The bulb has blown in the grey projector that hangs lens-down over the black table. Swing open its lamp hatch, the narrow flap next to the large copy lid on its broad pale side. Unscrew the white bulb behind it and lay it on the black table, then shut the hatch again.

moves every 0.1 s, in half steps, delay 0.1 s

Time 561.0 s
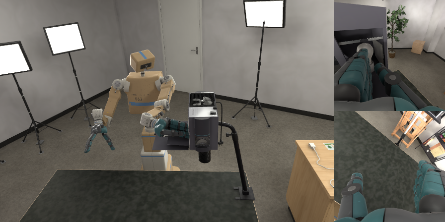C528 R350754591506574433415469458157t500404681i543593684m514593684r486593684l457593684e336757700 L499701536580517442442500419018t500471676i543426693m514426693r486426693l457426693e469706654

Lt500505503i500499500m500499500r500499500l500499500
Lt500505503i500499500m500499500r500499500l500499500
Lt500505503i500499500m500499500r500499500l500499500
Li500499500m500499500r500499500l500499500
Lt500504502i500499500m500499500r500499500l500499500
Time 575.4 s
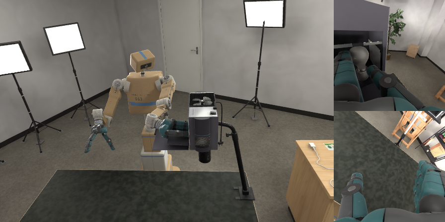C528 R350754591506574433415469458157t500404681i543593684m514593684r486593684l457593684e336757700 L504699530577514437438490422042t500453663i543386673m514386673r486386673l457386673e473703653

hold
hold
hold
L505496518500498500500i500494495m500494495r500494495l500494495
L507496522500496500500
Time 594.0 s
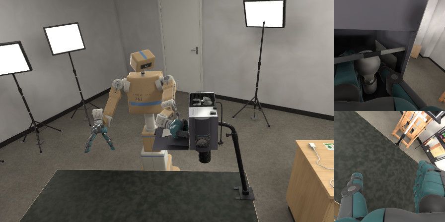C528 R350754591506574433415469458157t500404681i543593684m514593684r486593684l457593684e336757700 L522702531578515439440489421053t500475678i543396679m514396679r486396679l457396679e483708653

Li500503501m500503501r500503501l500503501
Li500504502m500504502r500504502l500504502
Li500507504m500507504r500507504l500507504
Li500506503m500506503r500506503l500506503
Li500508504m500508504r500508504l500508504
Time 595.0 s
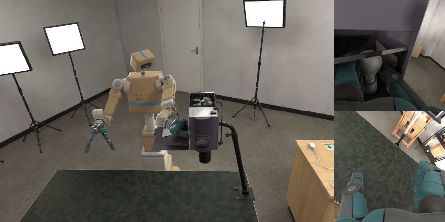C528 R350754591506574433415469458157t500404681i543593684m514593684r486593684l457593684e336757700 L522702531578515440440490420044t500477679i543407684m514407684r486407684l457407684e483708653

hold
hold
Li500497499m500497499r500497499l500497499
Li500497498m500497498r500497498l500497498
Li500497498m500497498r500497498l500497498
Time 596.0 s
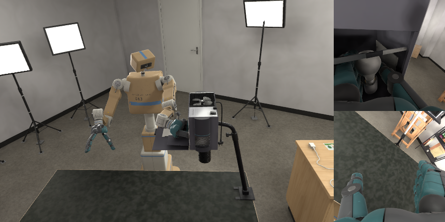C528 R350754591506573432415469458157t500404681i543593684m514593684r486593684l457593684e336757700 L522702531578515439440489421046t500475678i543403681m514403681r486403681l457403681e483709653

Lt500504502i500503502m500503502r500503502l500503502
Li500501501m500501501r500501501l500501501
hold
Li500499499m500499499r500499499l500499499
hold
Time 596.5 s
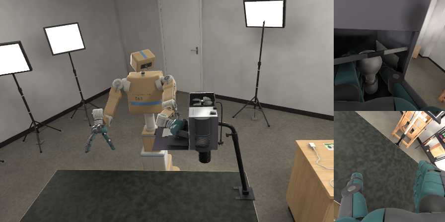C528 R350754591506574433415469458157t500404681i543593684m514593684r486593684l457593684e336757700 L522702531577515438439489421046t500476678i543405683m514405683r486405683l457405683e484709653

hold
L497492505
L497488508499496497500
L497484508
L497482508499496497500
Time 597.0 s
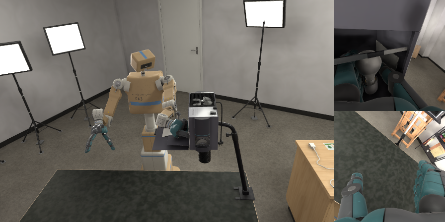C528 R350754591506574433415469458157t500404681i543593684m514593684r486593684l457593684e336757700 L522702531577514438439489422046t500476678i543404682m514404682r486404682l457404682e484710653

L497480508499496497500t500503502
L500484507499496497500i500501501m500501501r500501501l500501501
hold
hold
L503492509i500501500m500501500r500501500l500501500
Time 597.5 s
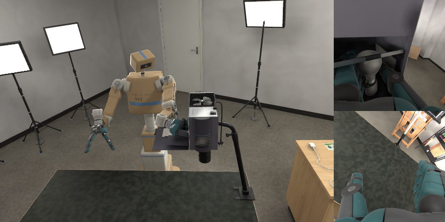C528 R350754591506574433415469458157t500404681i543593684m514593684r486593684l457593684e336757700 L521700531578512438439491421048t500477679i543404683m514404683r486404683l457404683e483710653

Li500500499m500500499r500500499l500500499
Lt500502501i500498499m500498499r500498499l500498499
L498492511500496500500i500498499m500498499r500498499l500498499
L493492514498494499500
L487492516499492497500t500503501i500501500m500501500r500501500l500501500
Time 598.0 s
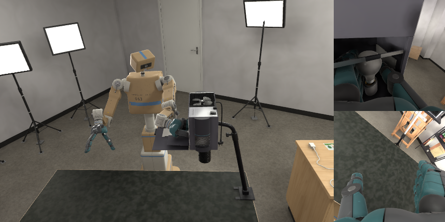C528 R350754591506574433415469458157t500404681i543593684m514593684r486593684l457593684e336757700 L521699531579512440440491420049t500478680i543403682m514403682r486403682l457403682e483709653

L486494514499492497500i500501501m500501501r500501501l500501501
L487492516499496497500i500503501m500503501r500503501l500503501
Lt500505503i500503502m500503502r500503502l500503502
Li500504502m500504502r500504502l500504502
Li500502501m500502501r500502501l500502501
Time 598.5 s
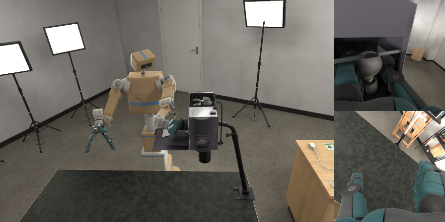C528 R350754591506574433415469458157t500404681i543593684m514593684r486593684l457593684e336757700 L520699532581510443443492418046t500476678i543405683m514405683r486405683l457405683e479703652

Li500501500m500501500r500501500l500501500
L487494516500498500500i500499499m500499499r500499499l500499499
L482494517500496500500
L476492518
L471490519500500500500
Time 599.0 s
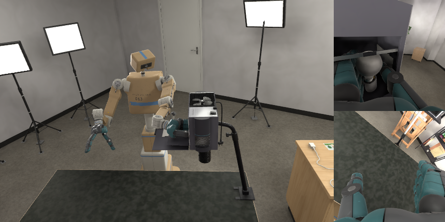C528 R350754591506574433415469458157t500404681i543593684m514593684r486593684l457593684e336757700 L518699532582509444444492417047t500477679i543405683m514405683r486405683l457405683e476698652

L468492520499502502500i500499500m500499500r500499500l500499500
L465494520498502503500t500504502
L462496521498502506500i500502501m500502501r500502501l500502501
L464496522i500505503m500505503r500505503l500505503
L472498520498500503500i500507503m500507503r500507503l500507503
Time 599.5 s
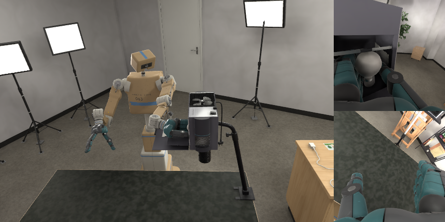C528 R350754591506574433415469458157t500404681i543593684m514593684r486593684l457593684e336757700 L512699532581512443443492418049t500476679i543402682m514402682r486402682l457402682e473698652

L481498521499500504500i500506503m500506503r500506503l500506503
R504494505 L491496521i500502500m500502500r500502500l500502500
Li500498499m500498499r500498499l500498499
Lt500502501i500497498m500497498r500497498l500497498
L505496518t500502501i500496498m500496498r500496498l500496498
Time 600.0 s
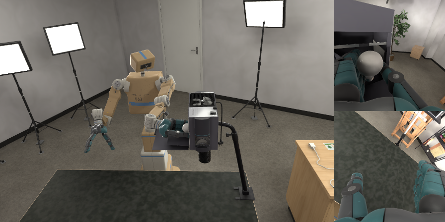C528 R350754591506573432415469458157t500404681i543593684m514593684r486593684l457593684e336757700 L506699532581513443444490418046t500479680i543407684m514407684r486407684l457407684e471697652

R502496501 Li500497498m500497498r500497498l500497498
R503496502 Lt500503501i500497498m500497498r500497498l500497498
Li500500499m500500499r500500499l500500499
Li500502500m500502500r500502500l500502500
Lt500503502i500504501m500504501r500504501l500504501
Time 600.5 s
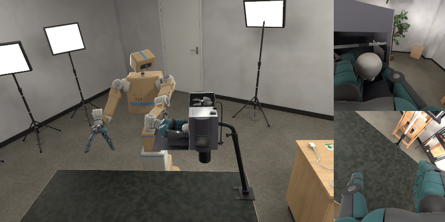C528 R350754591506574433415469458157t500404681i543593684m514593684r486593684l457593684e336757700 L506699532581513443444490418050t500478680i543403681m514403681r486403681l457403681e471697653

Li500505501m500505501r500505501l500505501
Li500506502m500506502r500506502l500506502
Li500507502m500507502r500507502l500507502
L505496518t500503501i500509503m500509503r500509503l500509503
Li500509503m500509503r500509503l500509503
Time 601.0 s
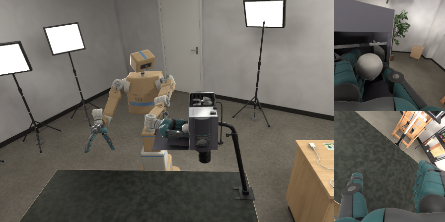C528 R350754591506574433415469458157t500404681i543593684m514593684r486593684l457593684e336757700 L506699532581513443444490418044t500479680i543409683m514409683r486409683l457409683e471697653

Li500508502m500508502r500508502l500508502
hold
Lt500502501i500503500m500503500r500503500l500503500
L502496516
L488494518
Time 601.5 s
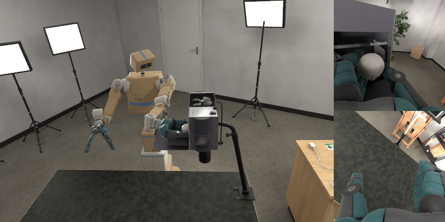C528 R350754591506574433415469458157t500404681i543593684m514593684r486593684l457593684e336757700 L506699533581513443444490418039t500481681i543417685m514416685r486417685l457417685e471698653

L472490525499502502500
L457482539499502504500t500501500i500495499m500495499r500495499l500495499
L453478553499500504500t500501500
L465478546499500504500i500494498m500494498r500494498l500494498
L485488526t500502501i500494498m500494498r500494498l500494498
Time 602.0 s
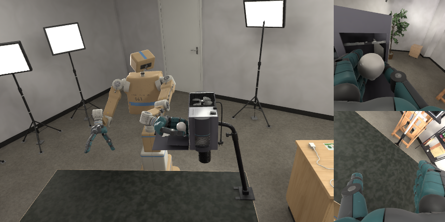C528 R350754591506574433415469458157t500404681i543593684m514593684r486593684l457593684e336757700 L497696538580516442443489419044t500484682i543414684m514414684r486414684l457414684e469708654

L502496511500498500500i500499500m500499500r500498500l500498500
Li500502501m500502501r500502501l500502501
Li500505502m500505502r500505502l500505502
Lt500501501i500507502m500507502r500507502l500507502
Lt500505501i500506502m500506502r500506502l500506502
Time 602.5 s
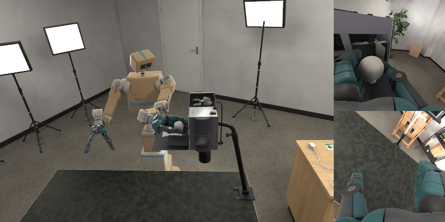C528 R350755591506574433415469458157t500404681i543593684m514593684r486593684l457593684e336757700 L495695540580517442444488418048t500485683i543412683m514412683r486412683l457412683e468709655

hold
Li500501500m500501500r500501500l500501500
Li500497498m500497498r500497498l500497498
Lt500502500i500494498m500494498r500494498l500494498
Li500496499m500496499r500496499l500496499
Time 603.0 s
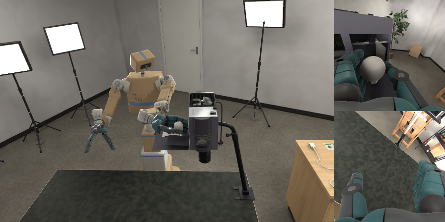C528 R350754591506574433415469458157t500404681i543593684m514593684r486593684l457593684e336757700 L495695540580516442444488418048t500490684i543416685m514416685r486416685l457416685e468709655

Lt500502501i500497499m500497499r500497499l500497499
Li500499500m500499500r500499500l500499500
Li500501500m500501500r500501500l500501500
hold
hold
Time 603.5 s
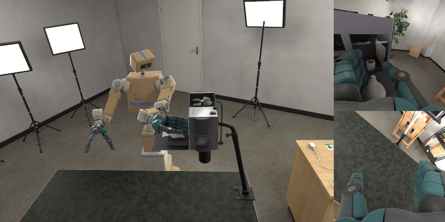C528 R350754591506574433415469458157t500404681i543593684m514593684r486593684l457593684e336757700 L495695540580516442444488418055t500492685i543412683m514412683r486412683l457412683e468709655

hold
hold
hold
hold
L502488516
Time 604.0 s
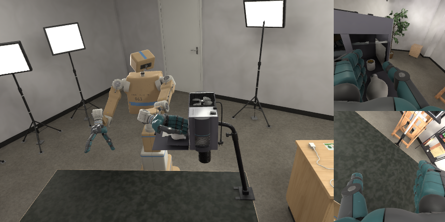C528 R350754591506574433415469458157t500404681i543593684m514593684r486593684l457593684e336757700 L495695540580516442444488418053t500492685i543413683m514413683r486413683l457413683e468709655

L500474522502500501500
L496444528513502506500
L493422532521502509500i500499500m500499500r500499500l500499500
L495440526517502507500
L501478513
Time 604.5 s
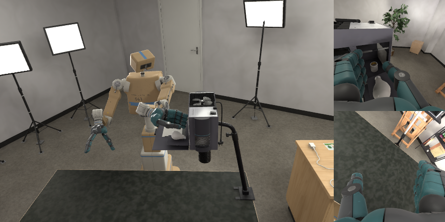C528 R350754591506574433415469458157t500404681i543593684m514593684r486593684l457593684e336757700 L493685544579524443443493418053t500492685i543413683m514413683r486413683l457413683e469705654

hold
hold
hold
hold
Lt500505501
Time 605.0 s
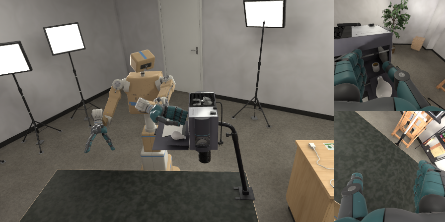C528 R350755591506574433415469458157t500404681i543593684m514593684r486593684l457593684e336757700 L493683545578527444443496418054t500492685i543412683m514412683r486412683l457412683e468701653

Lt500531508i500499500m500499500r500499500l500499500
Lt500565507i500496500m500496500r500496500l500496500
L503498507t500590498i500495500m500495500r500495500l500495500
Lt500584490i500496500m500496500r500496500l500496500
hold
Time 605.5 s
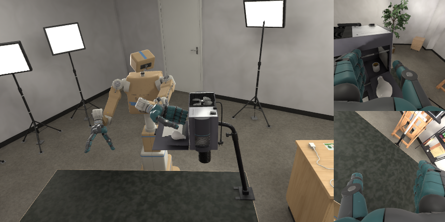C528 R350754591506574433415469458157t500404681i543593684m514593684r486593684l457593684e336757700 L493683545578527444443495418102t500537693i543409683m514409683r486409683l457409683e468701653

hold
hold
Lt500508496
L498502513506502502500t500498498i500506500m500506500r500506500l500506500
L488512521521508504500t500491498i500512500m500512500r500512500l500512500
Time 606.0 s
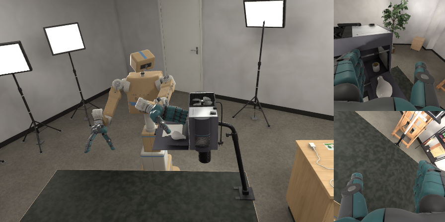C528 R350754591506574433415469458157t500404681i543593684m514593684r486593684l457593684e336757700 L493683545578527444443495418156t500594682i543407683m514407683r486407683l457407683e468702653

L481520528531512508500t500490499i500512500m500512500r500512500l500512500
L479522532533512508500t500491499i500512500m500512500r500512500l500512500
L482522531533512508500t500490499i500512500m500512500r500512500l500512500
L480522530535512509500t500490499i500512500m500512500r500512500l500512500
L480520530535510509500t500490499i500512500m500512500r500512500l500512500
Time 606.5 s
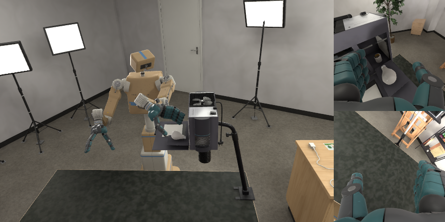C528 R350754591506574433415469458157t500404681i543593684m514593684r486593684l457593684e336757700 L487689551571545446434513426134t500583681i543423684m514423684r486423684l457423684e469702653

L481522528535510509500t500489500i500512500m500512500r500512500l500512500
L489524524531510508500t500489500i500512500m500512500r500512500l500512500
L502528516524508507500t500488500i500512500m500512500r500512500l500512500
L513530506516506505500t500488500i500512500m500512500r500512500l500512500
L521526497508502503500t500488500i500505500m500505500r500505500l500505500
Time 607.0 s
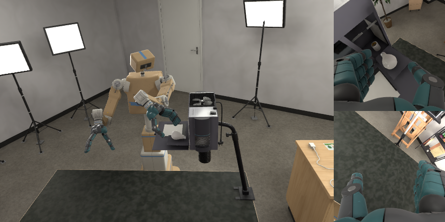C528 R349754591506574433415469458157t500404681i543593684m514593684r486593684l457593684e336757700 L483697556562564455427528438102t500569681i543441684m514441684r486441684l457441684e469697653

L519518496t500488500i500505500m500505500r500505500l500505500
Lt500499500i500501500m500501500r500501500l500501500
L504498505t500494500i500505500m500505500r500505500l500505500
Lt500496500i500503500m500503500r500503500l500503500
hold
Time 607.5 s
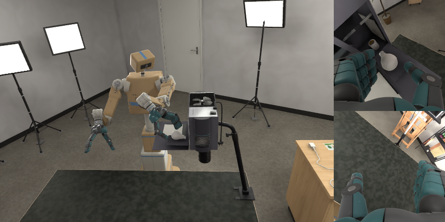C528 R350754591506574433415469458157t500404681i543593684m514593684r486593684l457593684e336757700 L485701555561567457426530440084t500558681i543448684m514448684r486448684l457448684e471697653

Lt500499500
Lt500492500i500504500m500504500r500504500l500504500
L504498505t500498500i500501500m500501500r500501500l500501500
L506498506t500495500i500502500m500502500r500502500l500502500
Lt500500499i500499500m500499500r500499500l500499500
Lt500500499
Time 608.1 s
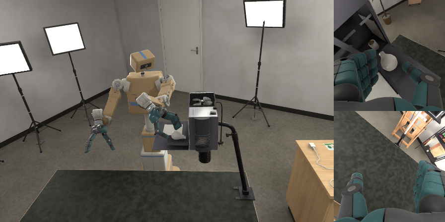C528 R350754591506574433415469458157t500404681i543593684m514593684r486593684l457593684e336757700 L485701555561567457426530440074t500552681i543452684m514452684r486452684l457452684e471697653

Lt500501500
L504498505i500499500m500499500r500499500l500499500
L513506499
L521514494
L523516494
L519512496
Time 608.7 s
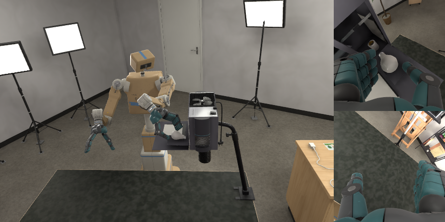C528 R350754591506574432415469458157t500404681i543593684m514593684r486593684l457593684e336757700 L487703553561567457426530440075t500552680i543452684m514452684r486452684l457452684e472697652

L514510500
L511508502
hold
hold
hold
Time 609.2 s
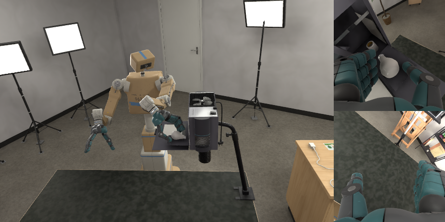C528 R350754591506573432415469458157t500404681i543593684m514593684r486593684l457593684e336757700 L490706551561566457426529440075t500552680i543452684m514452684r486452684l457452684e473697652

hold
L506504506t500497500i500503500m500503500r500503500l500503500
Lt500492500i500508500m500508500r500508500l500508500
L506506506t500488500i500512500m500512500r500512500l500512500
L507506507t500488500i500512500m500512500r500512500l500512500
Lt500493500i500501500m500501500r500501500l500501500
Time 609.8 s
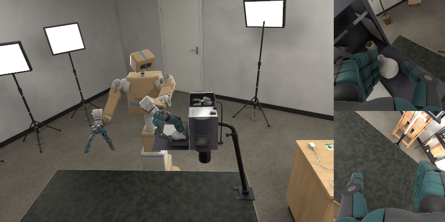C528 R350754591506574433415469458157t500404681i543593684m514593684r486593684l457593684e336757700 L490706551561567457425529440060t500545680i543460684m514460684r486460684l457460684e473697652

Lt500495499i500502499m500502499r500502499l500502499
Lt500490498i500504499m500504499r500504499l500504499
Lt500484496i500509498m500509498r500509498l500509498
Lt500484497r500509499
Lt500484496i500509498m500509498r500510498l500509498
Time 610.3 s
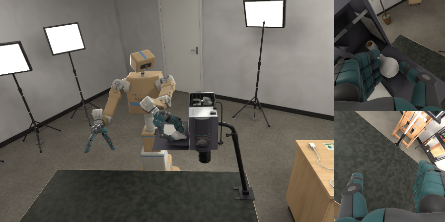C528 R350754591506574433415469458157t500404681i543593684m514593684r486593684l457593684e336757700 L491707551561567457426529440050t500539679i543463683m514463683r486463683l457463683e473698652

Li500508499l500508499
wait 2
L502490508
L498480511
L495460518
L493452524
L496464521
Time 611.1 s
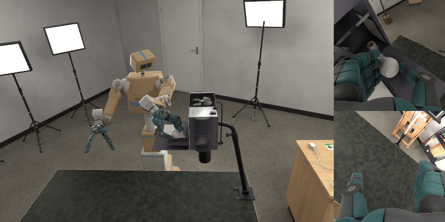C528 R350754591506574433415469458157t500404681i543593684m514593684r486593684l457593684e336757700 L490703552561567457426530440049t500539679i543464683m514464683r486464683l457464683e473696652

hold
hold
hold
L462482511500506500500
L417466517498512499500
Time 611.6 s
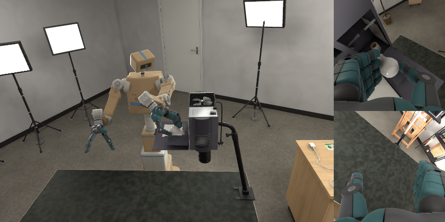C528 R350754591506574433415469458157t500404681i543593684m514593684r486593684l457593684e336757700 L489699554561567457426530440049t500539679i543464683m514464683r486464683l457464683e472694652

L393462520496514499500
L393472520496514499500
L394484519497516501500
L397494518497516501500
L402502517497518501500
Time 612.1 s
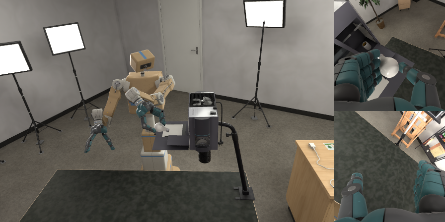C528 R349754591506573432415469458157t500404681i543593684m514593684r486593684l457593684e336757700 L461692557555565448419529449049t500539679i543464683m514464683r486464683l457464683e459691655

L404512518497520501500
L406526519499520502500
L407540520501518503500
L417556517501518503500
L432570512501516503500
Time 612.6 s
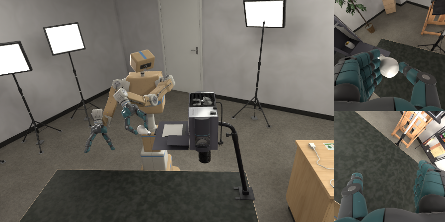C528 R350754591506574433415469458157t500404681i543593684m514593684r486593684l457593684e336757700 L433698560545565439411527464049t500539679i543464683m514464683r486464683l457464683e446696660

L452586507502514504500
L471596505505512503500
L489602502505510503500
L503604499503508502500
L517604499504506501500
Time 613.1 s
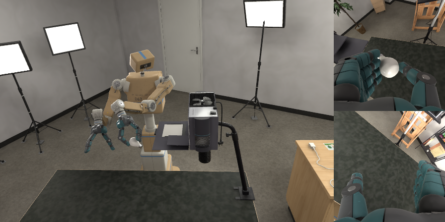C528 R350754591506574433415469458157t500404681i543593684m514593684r486593684l457593684e336757700 L420722561536568436407526475049t500539679i543464683m514464683r486464683l457464683e442711665

L525602502504504501500
L532600502504502501500
L537600503503500499500
L543596504503500499500
L545596508504500498500
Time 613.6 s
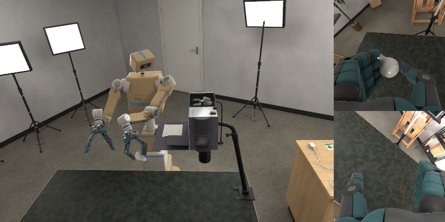C528 R350754591506574433415469458157t500404681i543593684m514593684r486593684l457593684e336757700 L426752559534570438406527479049t500539679i543464683m514464683r486464683l457464683e447729669

L548596510
L549594513501502498500
L549592516502502497500
L550592519
L551594521501502498500
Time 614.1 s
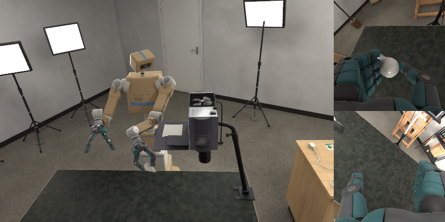C528 R350754591506574433415469458157t500404681i543593684m514593684r486593684l457593684e336757700 L438779561535571440407530480049t500539679i543464683m514464683r486464683l457464683e453744675

L551592524501502498500
L549590528501502498500
L548590529499504497500
L548592532499506497500
L548590536498506499500
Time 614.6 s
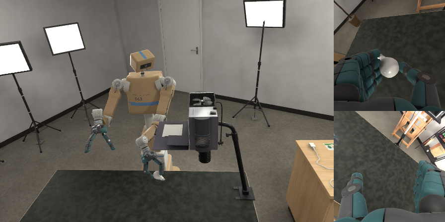C528 R350754591506574433415469458157t500404681i543593684m514593684r486593684l457593684e336757700 L451806567536571440407532483049t500539679i543464683m514464683r486464683l457464683e460758685

L546590540498506499500
L545590541497506501500
L545588544497508501500
L546588547497508501500
L547584548497508501500
